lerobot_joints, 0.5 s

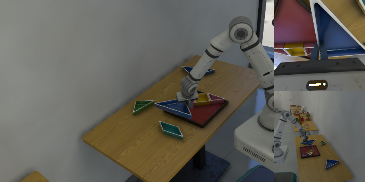R joints -39 23 124 -49 33 111, 476 222 98, 39 -22 -89, 50 87 1, 5. Torso joints 412. Base. Camera -555 1165 1127, 72 -44 -54, -59 -80 -14
{"j1.pos": -39.4, "j2.pos": 22.9, "j3.pos": 123.7, "j4.pos": -49.5, "j5.pos": 33.2, "j6.pos": 111.4, "grip.pos": 5, "t1.pos": 411.9, "forward.pos": 0.0, "left.pos": 0.0, "turn_left.pos": 0.0}

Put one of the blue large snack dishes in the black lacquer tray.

{"j1.pos": -34.6, "j2.pos": 20.5, "j3.pos": 133.8, "j4.pos": -60.9, "j5.pos": 28.6, "j6.pos": 124.8, "grip.pos": 0, "t1.pos": 412.1, "forward.pos": 0.2, "left.pos": 0.0, "turn_left.pos": 0.0}
